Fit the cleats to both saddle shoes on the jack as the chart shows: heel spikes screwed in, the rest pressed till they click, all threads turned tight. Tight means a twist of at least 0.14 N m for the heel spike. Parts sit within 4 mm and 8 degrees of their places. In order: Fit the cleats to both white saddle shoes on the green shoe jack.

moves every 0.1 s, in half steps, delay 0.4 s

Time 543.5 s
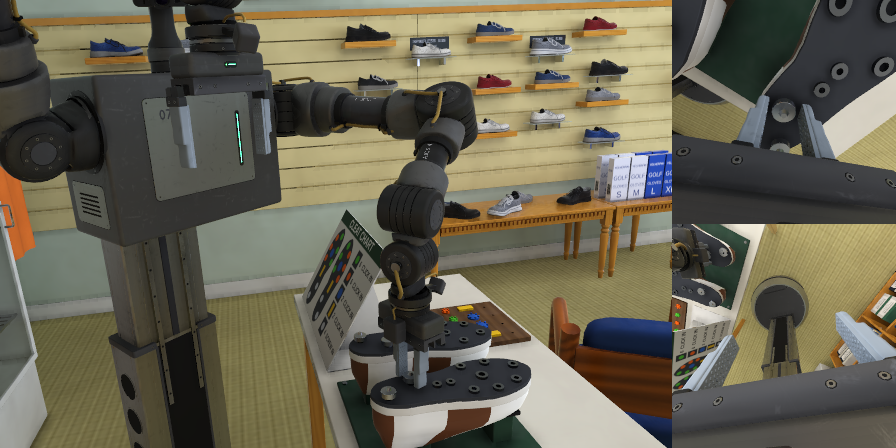C517 R461529412500600500434500425110e399435399 L523630435500600500572500431034e547527479

L500500500500390500500
L500500500501390498500
L500500500501388498500
L500500500500388500500e500518504
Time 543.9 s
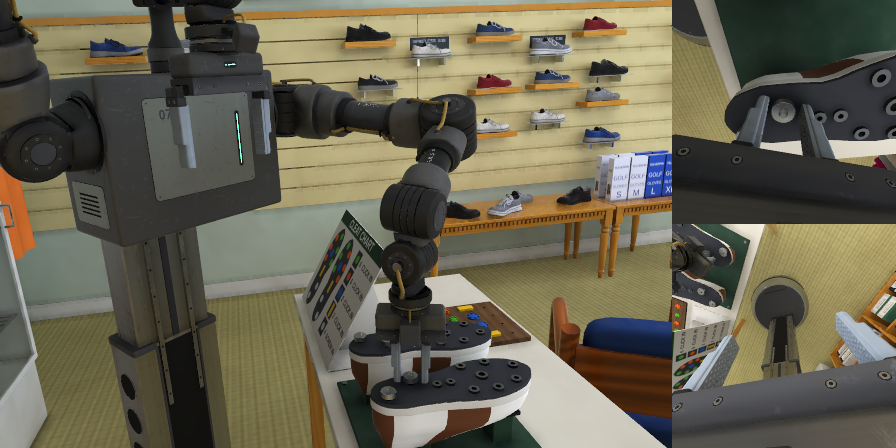C517 R461529412500600500434500425110e399435399 L523630435500600500600500503034e549531482

L499500502500388500500e501502503
L500500500500388500500
L500500500500388500500e499496497
L500500500500388500500e499498497
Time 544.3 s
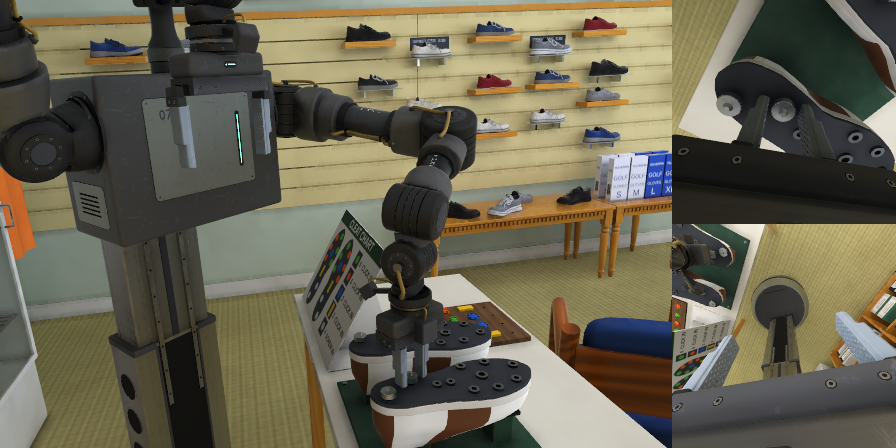C517 R461529412500600500434500425110e399435399 L523630435500600500568500573034e549536483

L500498500498390499500e498496495
L499500502500388500500e499498497
L499500502500388500500
L500500500500388500500e499498497
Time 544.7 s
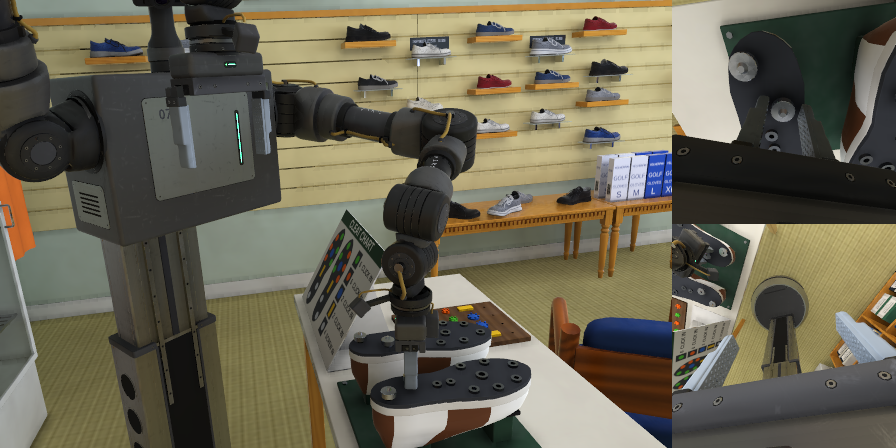C517 R461529412500600500434500425110e399435399 L524630435500600500495500600034e549536483

L500500500500388500500
L500498500500388500500e499498497
L499502502500388500500e499496497
L498500499500388500500
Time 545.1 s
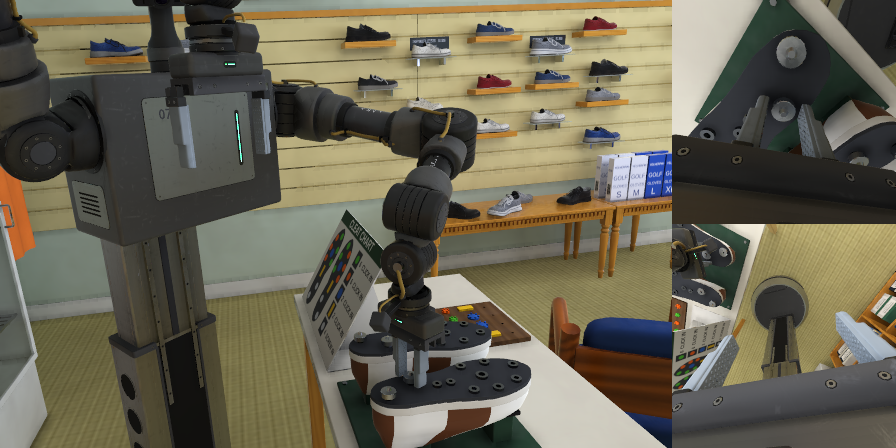C517 R461529412500600500434500425110e399435399 L523630435500600500426500567034e549536484

L500500500500402500500e499496497
L502500501500442500500
hold
hold
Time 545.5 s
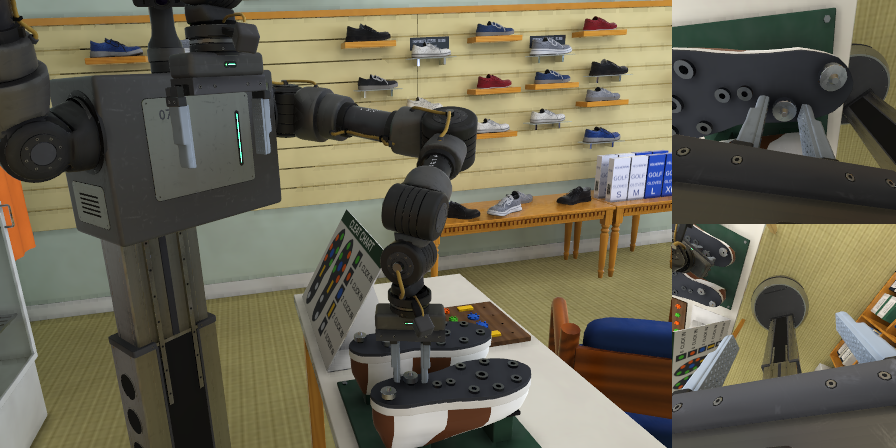C517 R461529412500600500434500425110e399435399 L523630435500600500400500494034e549536483

L498500499500500500466
hold
hold
hold
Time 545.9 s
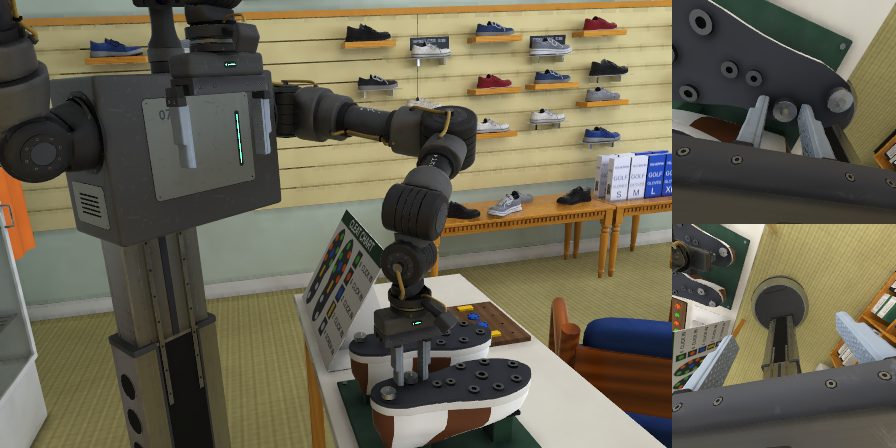C517 R461529412500600500434500425110e399435399 L523630435500600500405500468034e549535483

L499500502500514500500
L499500502500554500500
L500500500500592500500e499474493
L500500500500610500500
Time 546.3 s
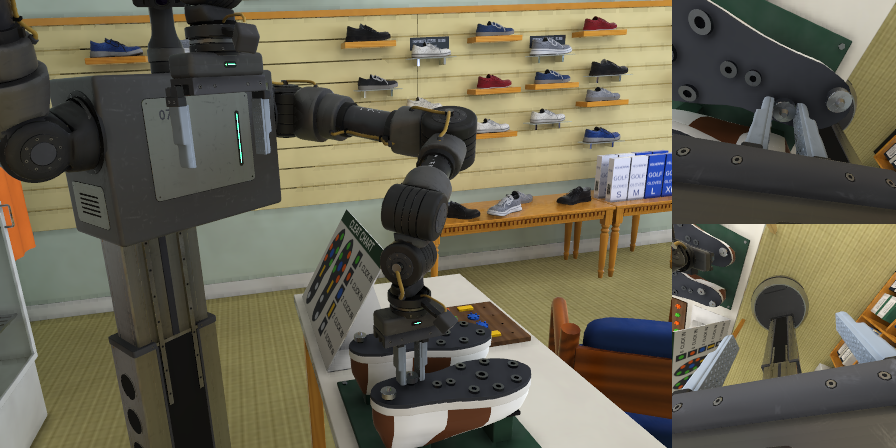C517 R461529412500600500434500425110e399435399 L523630435500600500405500468023e549535483

L500500500500614500500
L500500500500614500500
L500500500500614500500e492468485
L500500500500614500500
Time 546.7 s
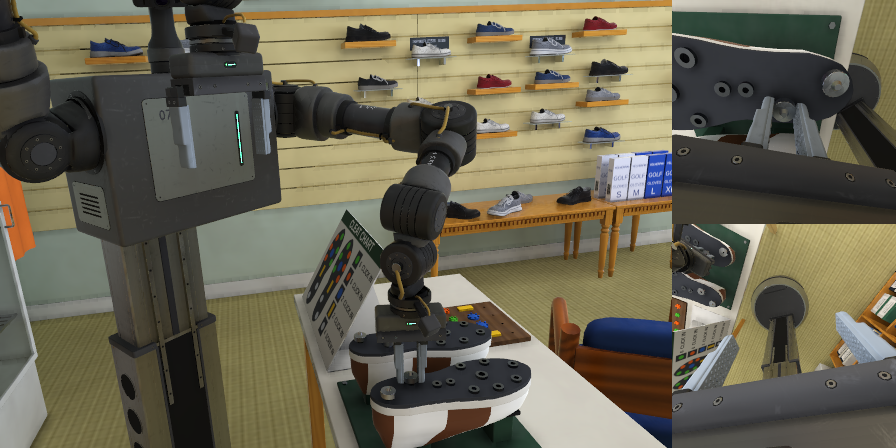C517 R461529412500600500434500425110e399435399 L523630435500600500402500522023e549531482

L500500500500614500500
L500500500500614500500
L500500500501614498500
L500500500501614498500e496492491
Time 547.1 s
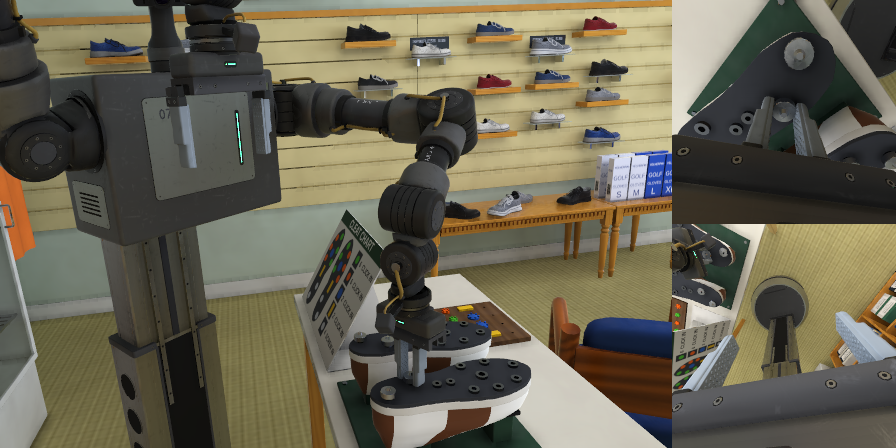C517 R461529412500600500434500425110e399434399 L523630435500600500449500586023e547526479

L500500500500614500500e501500498
Re497502501 L502500501502614501500e502502501
L500500500500616500500e501502498
L500500500500614500500e501502498
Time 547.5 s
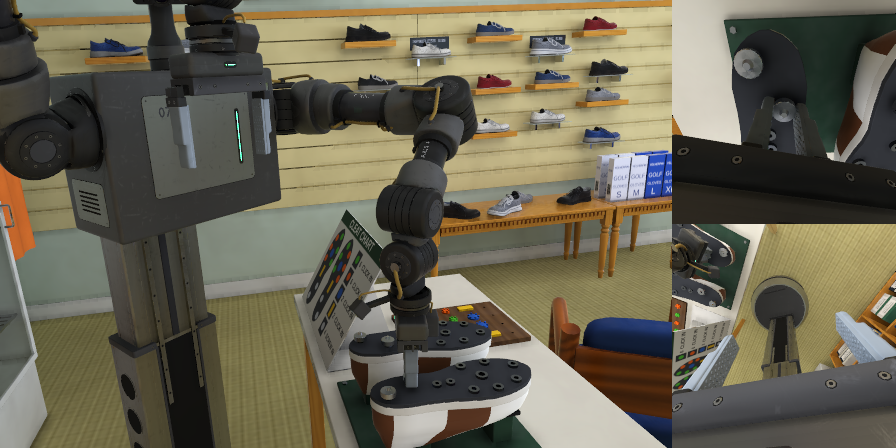C517 R461529412500600500434500425110e399435399 L523630435500600500527500596023e546522477

L500500500500614500500e499498497
Re500498500 L500500500501614498500e499500497
Re500496500 L500500500501614498500e498500499
L500500500500612500500e500502500
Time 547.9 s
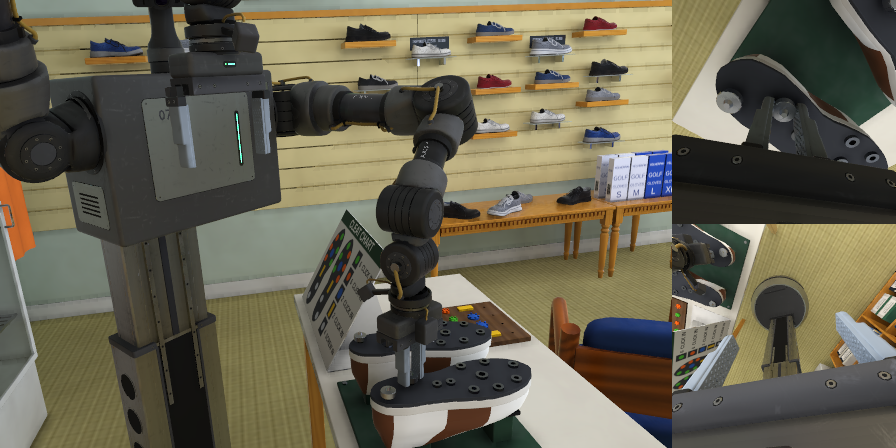C517 R461529412500600500434500425110e399435399 L523630435500600500588500547023e546523477

L500500500500614500500e499498497
L500500500500616500500e499498497
L500500500500614500500e501502498
Re501500498 L500500500500614500500e500502500
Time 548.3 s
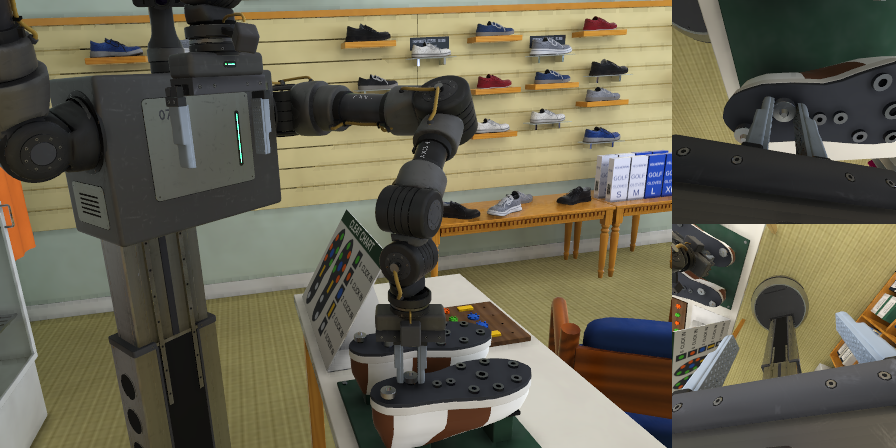C517 R461529412500600500434500425110e399435399 L523630435500600500595500469023e546523477

L500500500500614500500
L500500500500614500500
L501500498500600500500
L501500498500560500500
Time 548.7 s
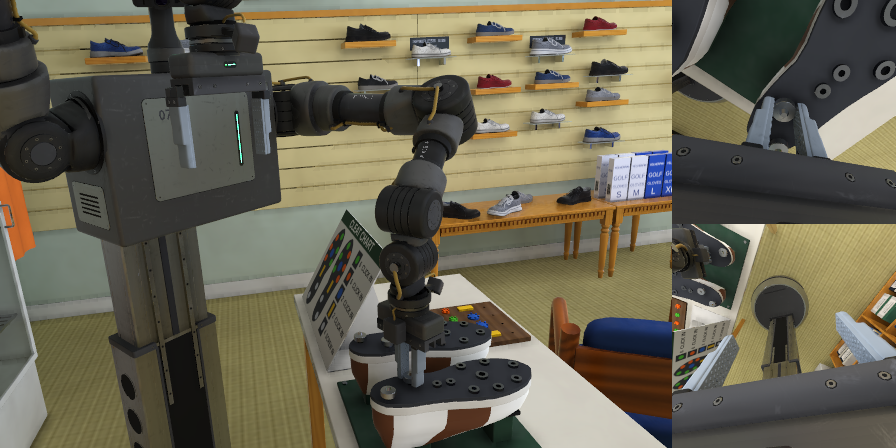C517 R461529412500600500434500425110e399435399 L523630435500600500542500409023e546523477

L501500498500522500500
hold
hold
L502500501500500500511
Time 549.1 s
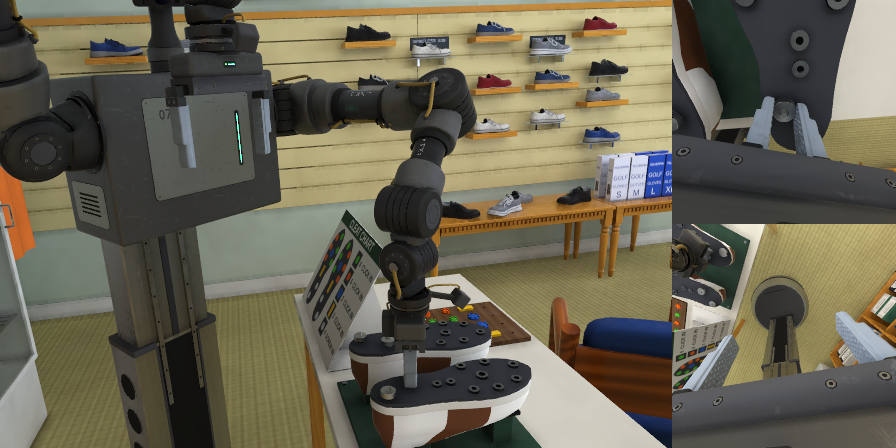C517 R461529412500600500434500425110e399435399 L523630435500600500478500402023e545519475

hold
hold
hold
L499500502500486500500
L497500501500446500500
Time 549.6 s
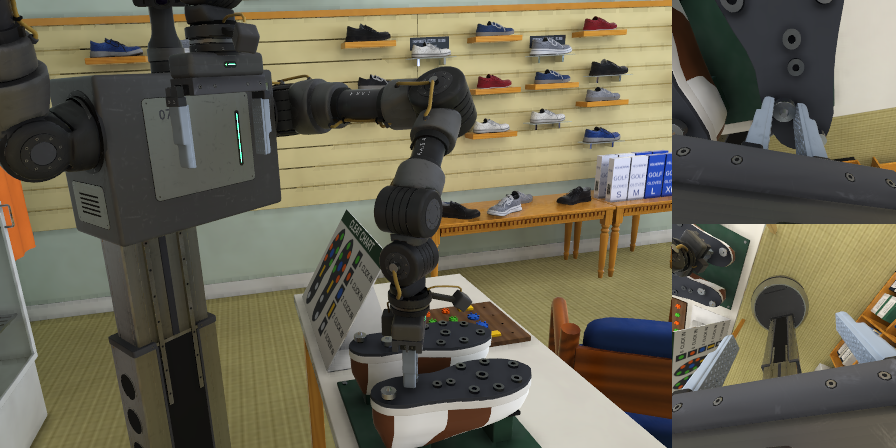C517 R461529412500600500434500425110e399435399 L523630435500600500477500403024e545519475

L498498499500408500500
L500498500500390500500
L502498501500388500500
L500500500500386500500
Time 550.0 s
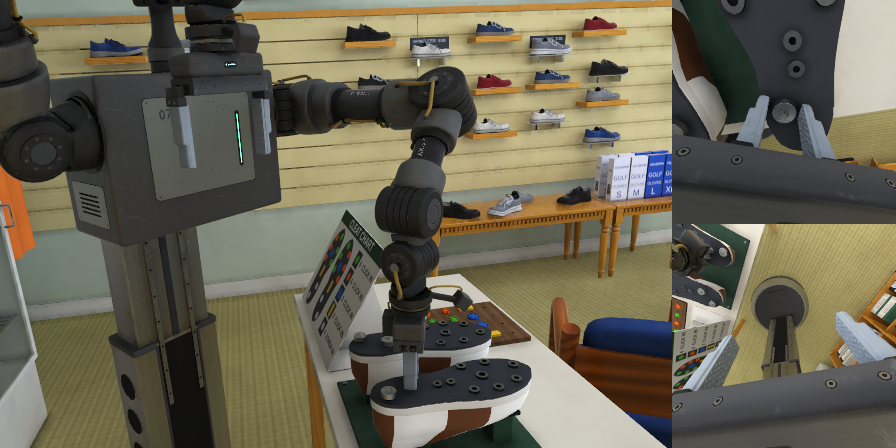C517 R461529412500600500434500425110e399435399 L523630435500600500484500401034e545520476

L500500500500386500500
L500500500500386500500e503522506
L500500500501386498500
L500500500501386498500
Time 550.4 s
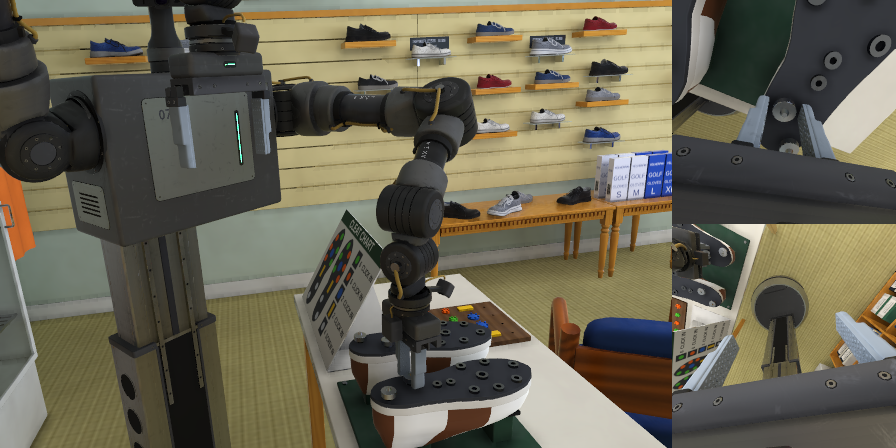C517 R461529412500600500434500425110e399435399 L523630435500600500557500418034e547526479

L500500500498386499500
L500500500498386499500
L499500502500386500500
L499500502500388500500
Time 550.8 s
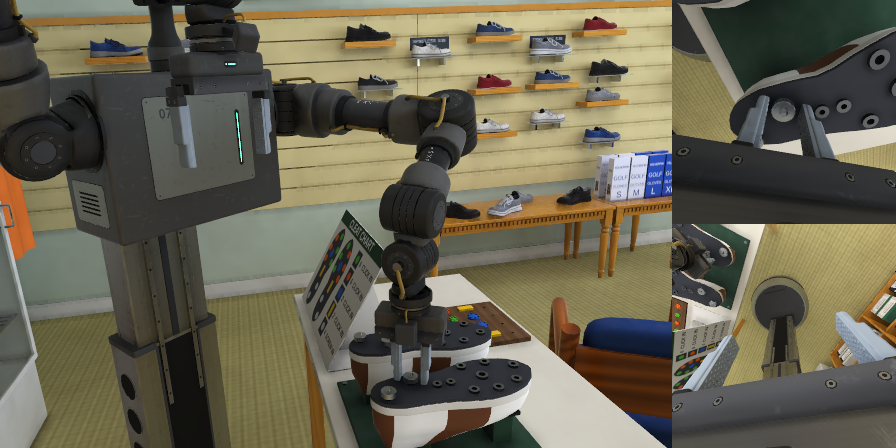C517 R461529412500600500434500425110e399434399 L523630435500600500599500485034e548530481

L500500500500386500500e500504500
L500500500500386500500e501494498
L498498499500388500500e498496495
L499500502500386500500e500500500
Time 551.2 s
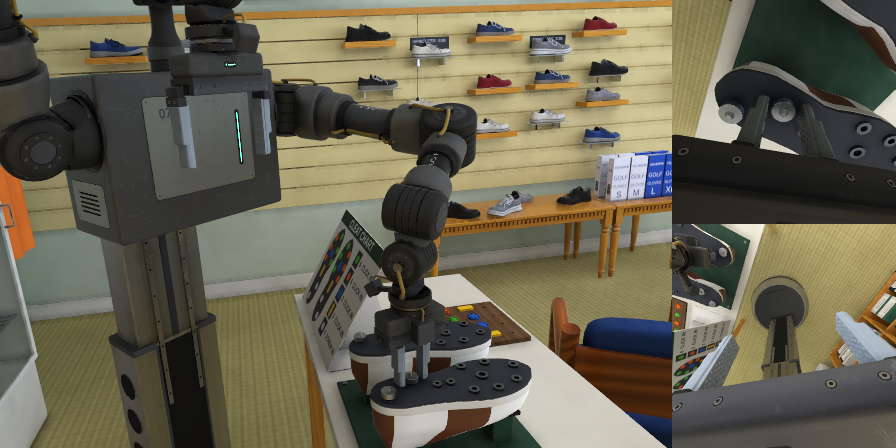C517 R461529412500600500434500425110e399435399 L524630435500600500579500561034e549536484

L500500500500386500500
L500502500500386500500e500500500
L500500500500384500500
L500498500500386500500e499498497
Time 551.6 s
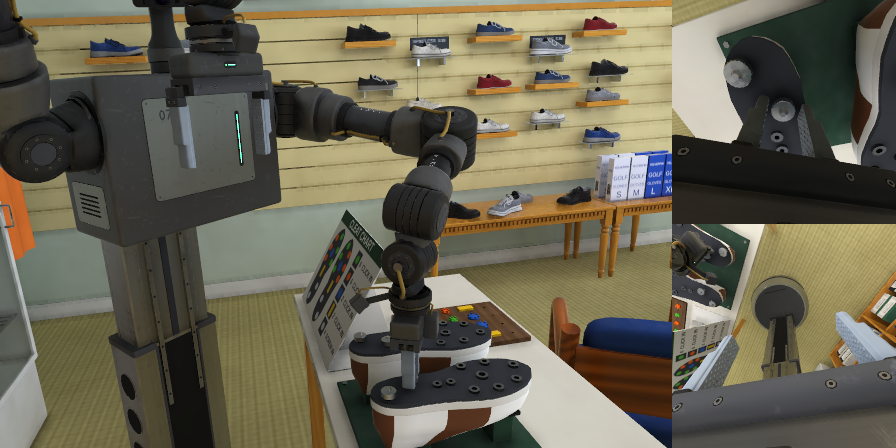C517 R461529412500600500434500425110e399435399 L523630435500600500511500599034e549535483

L499500502500386500500e499496497
L498498499500386500500
L500500500500386500500e499496497
L502500501500386500500
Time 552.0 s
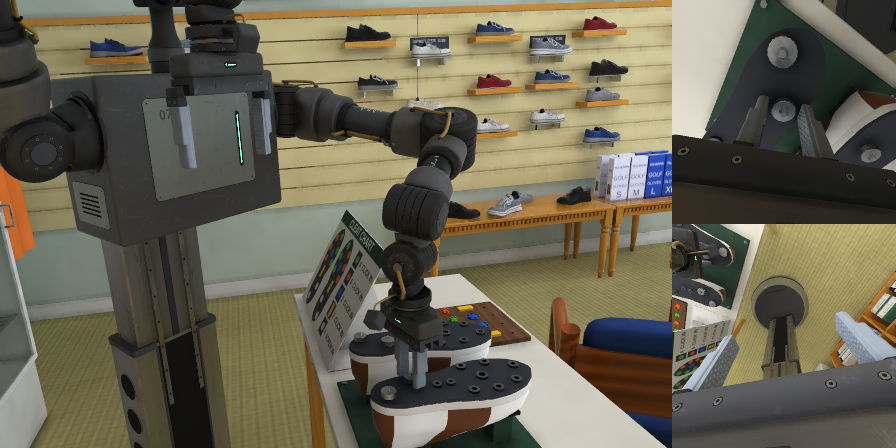C517 R461529412500600500434500425110e399435399 L523630435500600500435500576034e549536484

L500500500500398500500
L499500502500438500500
L500500500500478500500
hold
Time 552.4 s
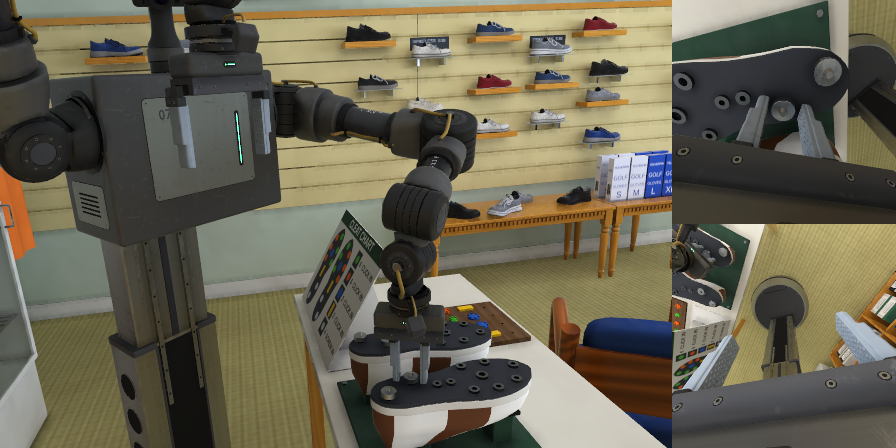C517 R461529412500600500434500425110e399435399 L523630435500600500400500506034e549536483

L498500499500500500466
hold
hold
hold
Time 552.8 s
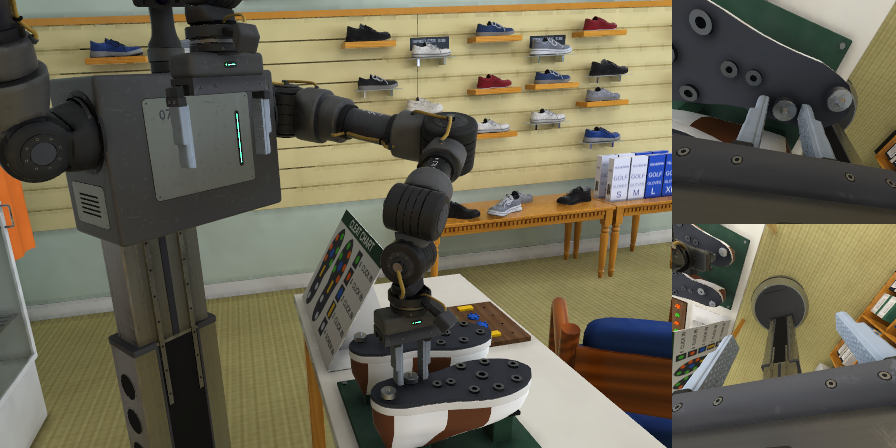C517 R461529412500600500434500425110e399435399 L524630435500600500405500468034e549538484

hold
hold
L499500502500514500500
L499500502500552500500e499482493
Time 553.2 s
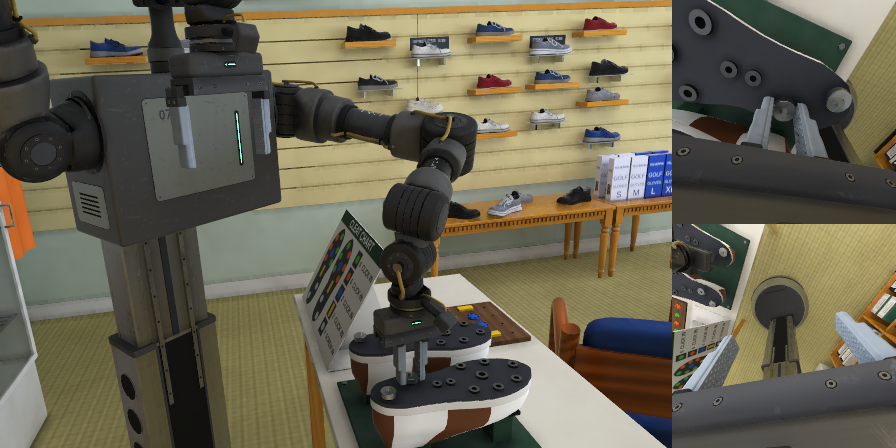C517 R461529412500600500434500425110e399435399 L523630435500600500405500468023e549538484

L499500502500588500500
L500500500500606500500
L500500500500608500500
L500500500500610500500e496474487
L500500500500608500500
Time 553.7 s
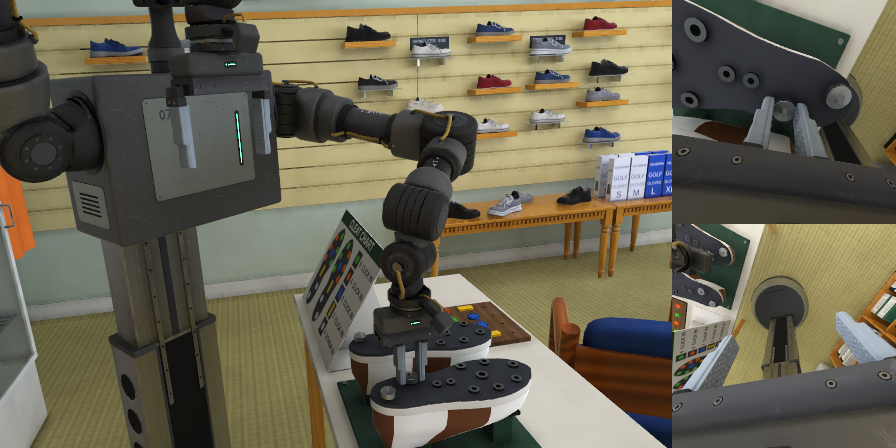C517 R461529412500600500434500425110e399435399 L523630435500600500400500501023e549535483

L500500500500608500500
L500500500501610498500
L500500500501610498500e493474487
L500500500502610501500
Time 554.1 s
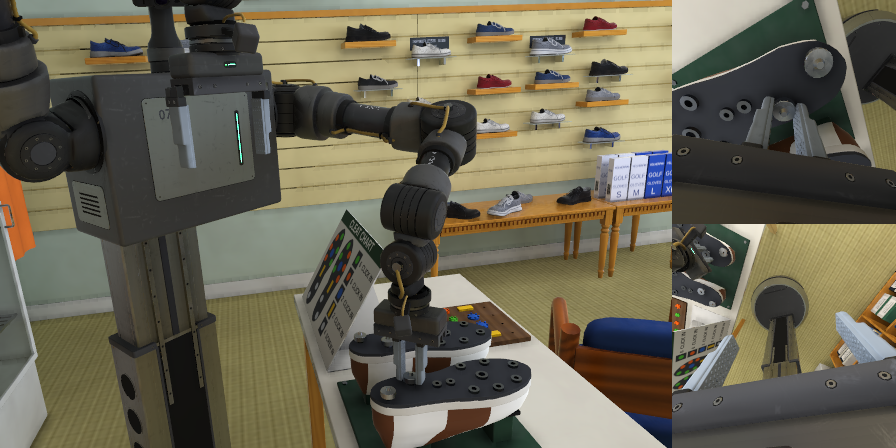C517 R461529412500600500434500425110e399435399 L523630435500600500423500563023e549530481

L500500500502608501500
L502500501500608500500e492472485
L502500501500608500500e496486491
L502500501501610498500
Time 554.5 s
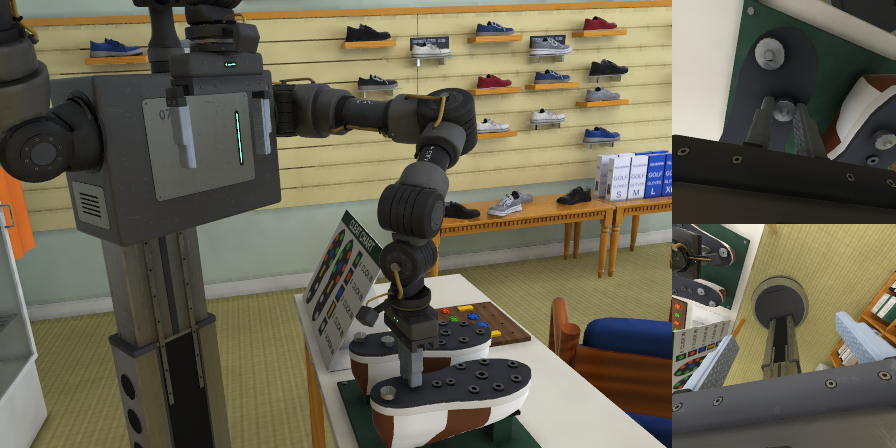C517 R461529412500600500434500425110e399435399 L523630435500600500489500599023e547526479

Re498500499 L500500500500610500500e500504500
L500500500500610500500
L500500500500608500500e499506502
L500500500501608498500
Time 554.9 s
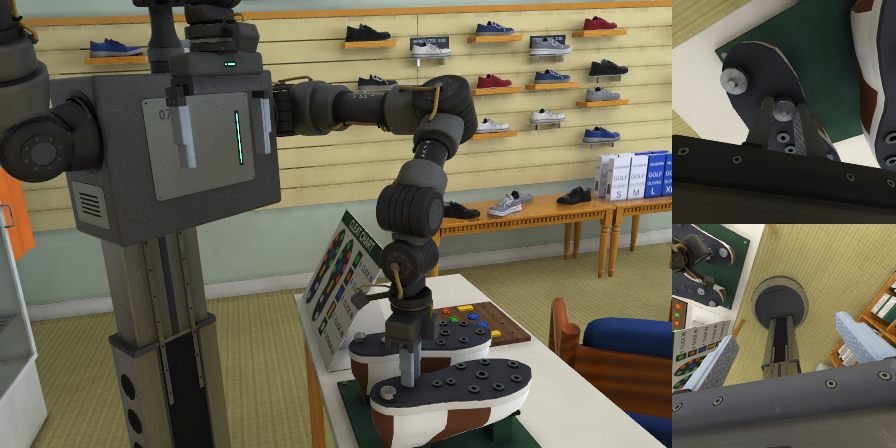C517 R461529412500600500434500425110e399435399 L523630435500600500562500579023e546522477

L500500500500608500500e501502498
L500500500500608500500e500502500
L500500500500608500500e500502500
L500500500500610500500e501502498
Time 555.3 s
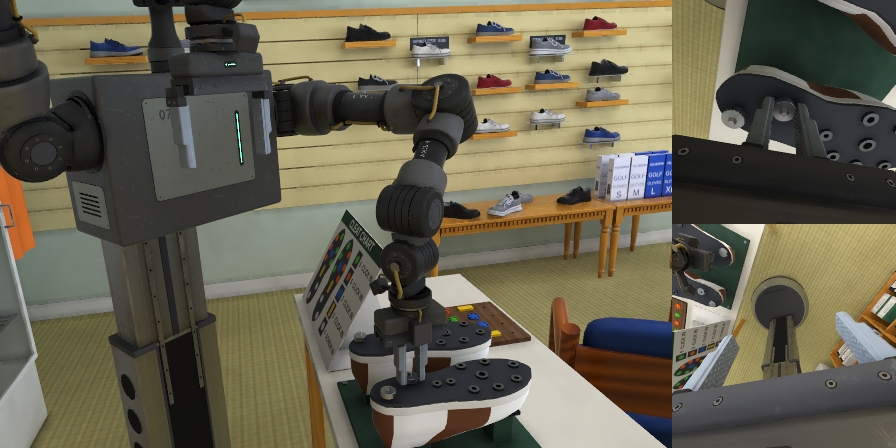C517 R461529412500600500434500425110e399435399 L523630435500600500599500513023e546522477

L500500500500610500500e500502500
L500502500500606500500e500504500
L500502500500598500500
L501502498500586500500
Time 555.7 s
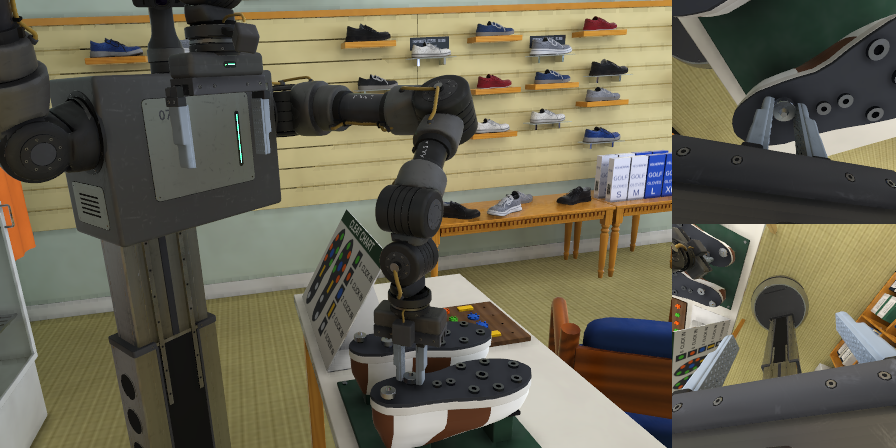C517 R461529412500600500434500425110e399435399 L523630435500600500580500440023e546522477

L501502498500572500500
L501502498500558500500
L500502500500546500500
L500502500500534500500
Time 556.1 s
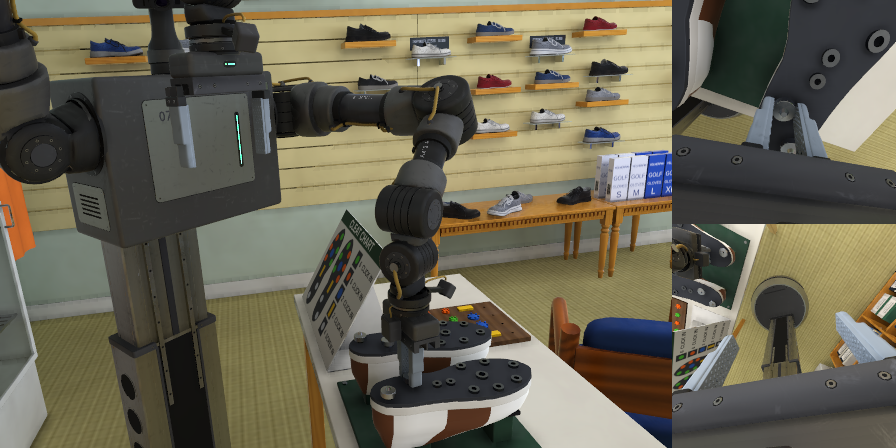C517 R461529412500600500434500425110e399435399 L523630435500600500520500402023e546521476

L500502500500520500500
hold
hold
L500500500500500500511
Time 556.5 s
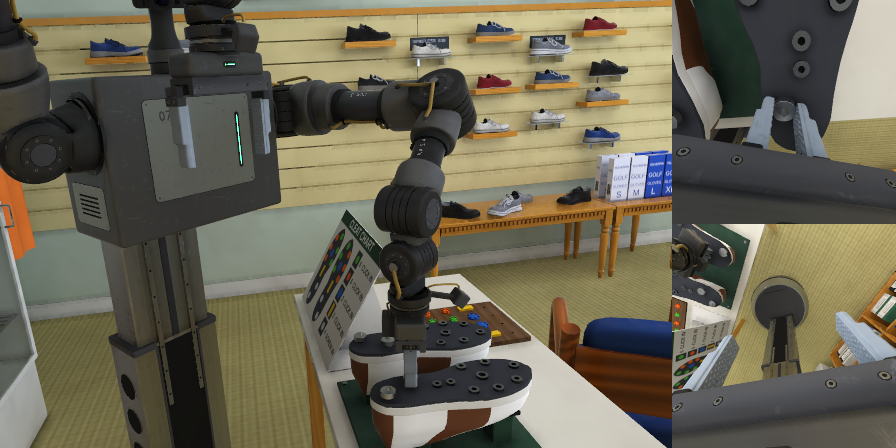C517 R461529412500600500434500425110e399435399 L523630435500600500480500402023e545519475

hold
hold
hold
hold
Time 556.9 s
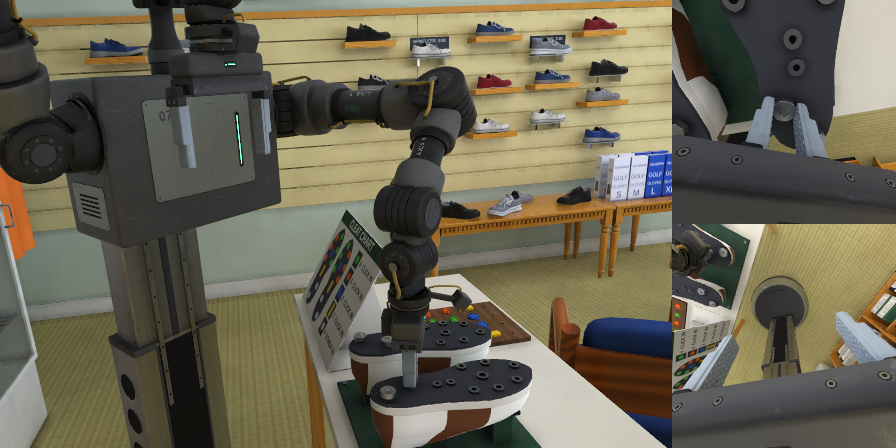C517 R461529412500600500434500425110e399435399 L523630435500600500476500403023e545519475

L502488501
L503474504
L512462515500482500500
L523456534500456500517
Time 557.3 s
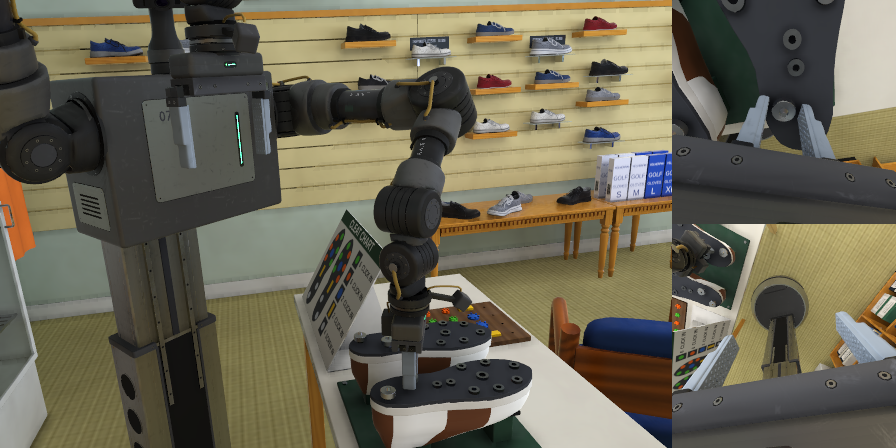C517 R461529412500600500434500425110e398435399 L523630435500600500476500403034e545519475

L534464552500436500500
L540480562500426500500
L545492566500418500500e547518583
L546498567500414500500e543524586
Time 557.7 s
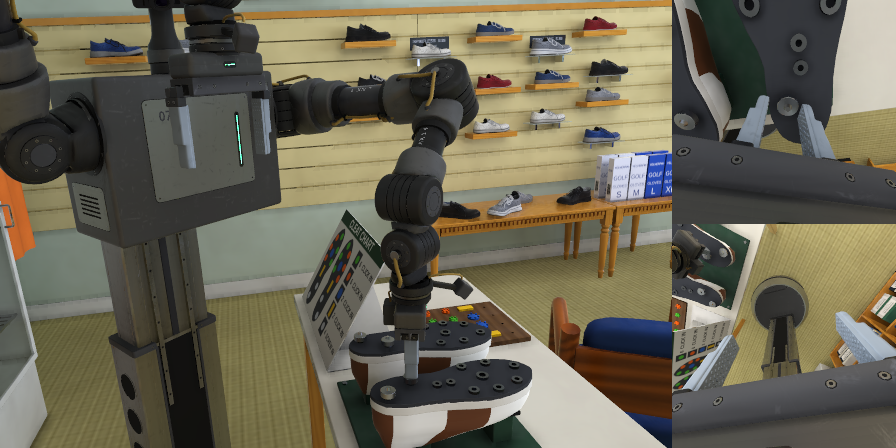C517 R461529412500600500434500425110e398435399 L526623438500600500490500400034e548514480

L546502567500410500500
L545502566500406500500
L544500568500400500500
L545500566500398500500
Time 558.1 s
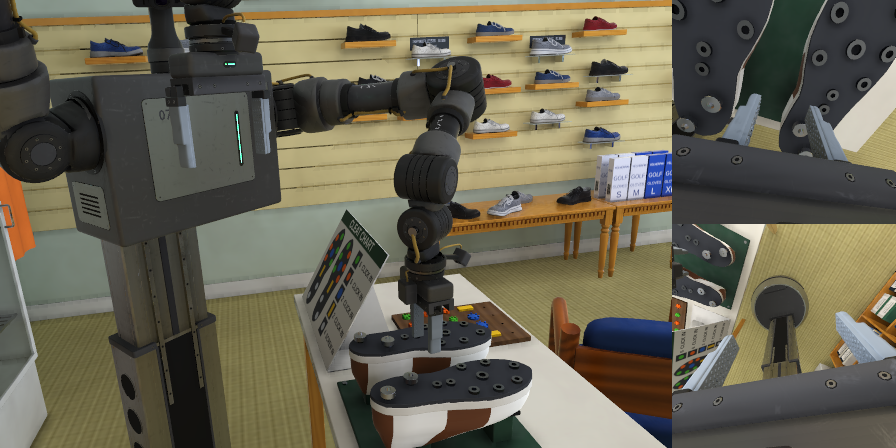C517 R461529412500600500434500425110e399434399 L534620451500600500545500411051e557516496

L545500566500394500500
L545500566500390500500e511504578
L545500566500388500500
L545500566500388500500
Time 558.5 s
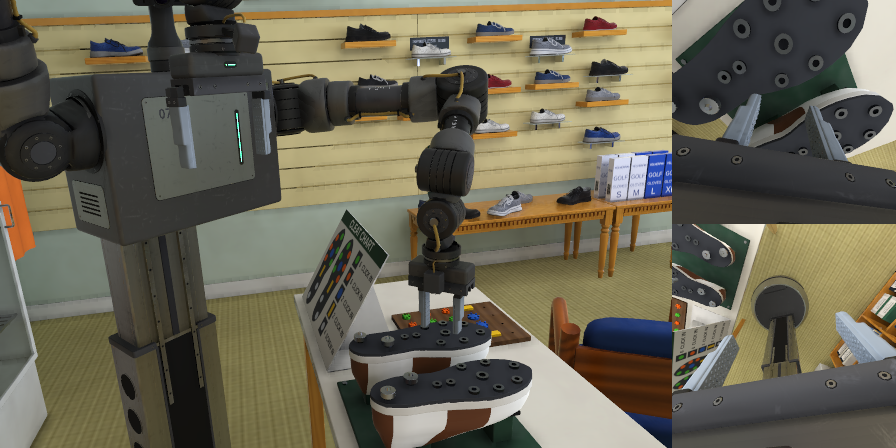C517 R461529412500600500434500425110e399435399 L544621465500600500592500461051e562519513

L545498566500386500500
L545500566500386500500
L545500566500386500500e496504572
L546500567500386500500e494502567
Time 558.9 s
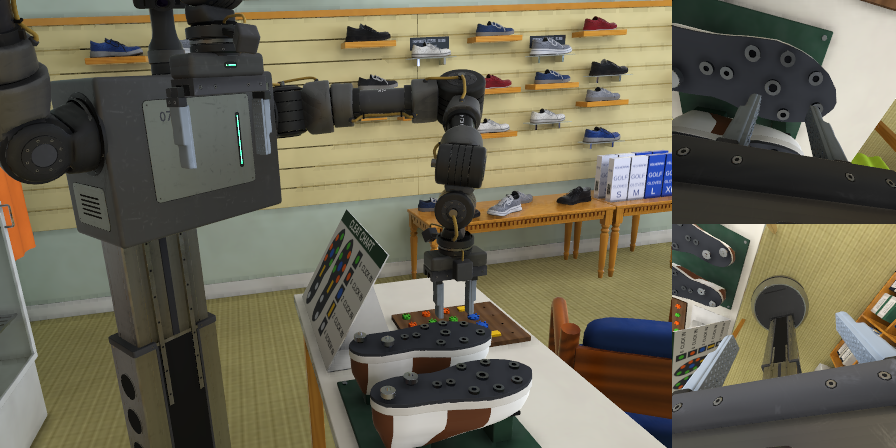C517 R461529412500600500434500425110e398435399 L553621478500600500592500538051e564520530

L545502566502386501500
L545506566502388501500
L544512563500390500500
L542520562501392498500
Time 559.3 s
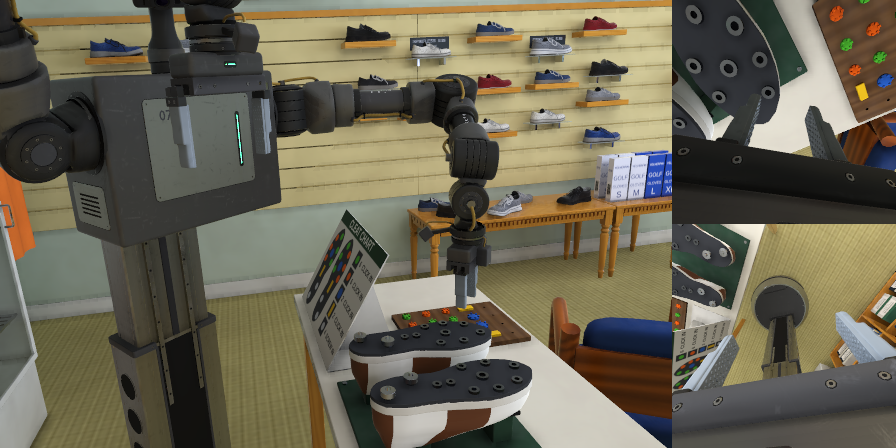C517 R461529412500600500434500425110e399434399 L563620492500600499536501593051e563521545

L541532560501396498500
L540540557500400500500e491518531
L538546553500404500500
L535548550501408498500
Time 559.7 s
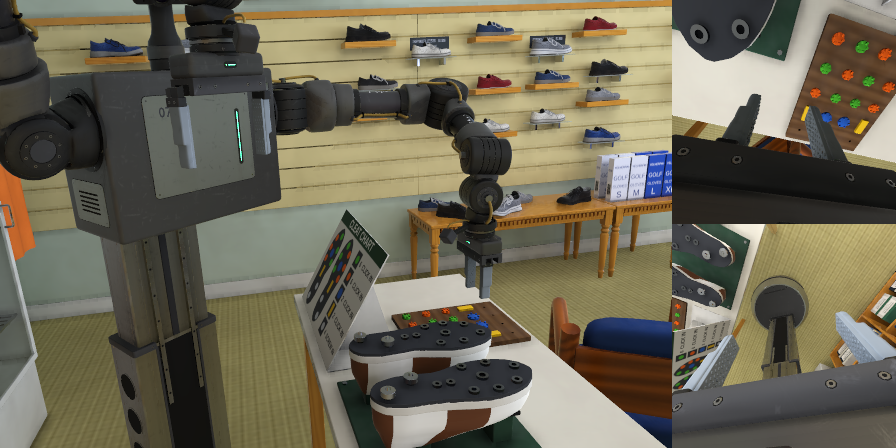C517 R461529412500600500434500425110e399434399 L572623505500600500459500591051e561525557

L531554548501412498500
L529558544500418500500
L527564539498424499500
L522568532499432497500
